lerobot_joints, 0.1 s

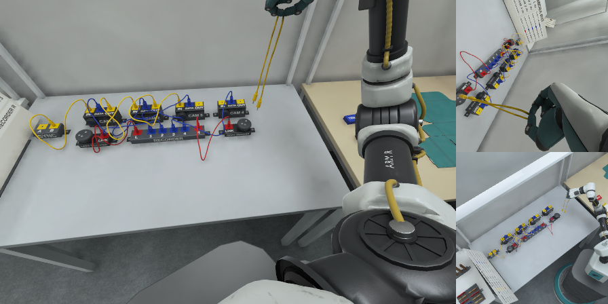R joints 58 58 112 78 -101 -43, 492 -409 1229, 54 -30 -79, 49 87 0, 0, tips 17 39 106, 19 52 108, 6 45 63, -10 43 56, -22 42 51. Torso joints 310. Base. Head -29 50. Camera 89 -42 1402, 52 -31 -80, -48 -88 3
{"j1.pos": 58.1, "j2.pos": 58.2, "j3.pos": 112.4, "j4.pos": 77.7, "j5.pos": -100.8, "j6.pos": -42.9, "grip.pos": 0, "thumb_x.pos": 17.5, "thumb_y.pos": 39.1, "thumb_z.pos": 106.1, "index_x.pos": 19.2, "index_y.pos": 51.8, "index_z.pos": 108.0, "middle_x.pos": 6.3, "middle_y.pos": 44.6, "middle_z.pos": 62.8, "ring_x.pos": -9.8, "ring_y.pos": 43.1, "ring_z.pos": 56.1, "little_x.pos": -21.7, "little_y.pos": 41.6, "little_z.pos": 50.8, "t1.pos": 310.0, "forward.pos": 0.0, "left.pos": 0.0, "turn_left.pos": 0.0, "pan.pos": -28.6, "tilt.pos": 49.7}

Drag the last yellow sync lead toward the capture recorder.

{"j1.pos": 55.8, "j2.pos": 59.0, "j3.pos": 116.6, "j4.pos": 72.4, "j5.pos": -102.4, "j6.pos": -42.7, "grip.pos": 0, "thumb_x.pos": 19.7, "thumb_y.pos": 55.9, "thumb_z.pos": 95.1, "index_x.pos": 22.7, "index_y.pos": 35.8, "index_z.pos": 95.8, "middle_x.pos": 6.3, "middle_y.pos": 44.3, "middle_z.pos": 63.0, "ring_x.pos": -10.0, "ring_y.pos": 42.6, "ring_z.pos": 56.0, "little_x.pos": -20.9, "little_y.pos": 40.7, "little_z.pos": 51.4, "t1.pos": 310.0, "forward.pos": 0.0, "left.pos": -0.1, "turn_left.pos": 0.0, "pan.pos": -28.6, "tilt.pos": 49.7}
